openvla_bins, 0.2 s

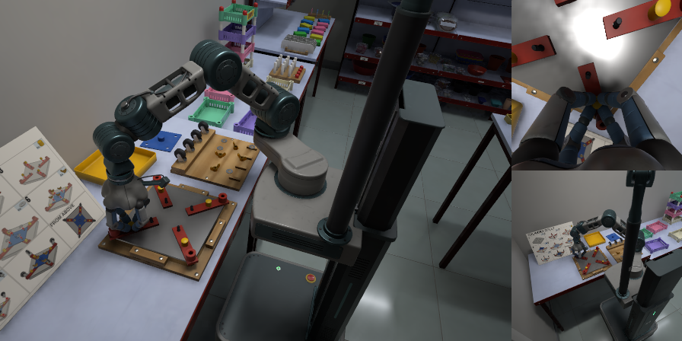R -332 139 899, -9 77 63, -53 50 -68, 12, tips 0 -15 156, 15 0 157, 0 16 157, -16 0 157. Base. Camera 754, 9 -77 -63

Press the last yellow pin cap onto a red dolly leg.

128 126 127 128 128 128 27 128 125 128 131 128 128 128 133 128 123 128 128 128 128 128
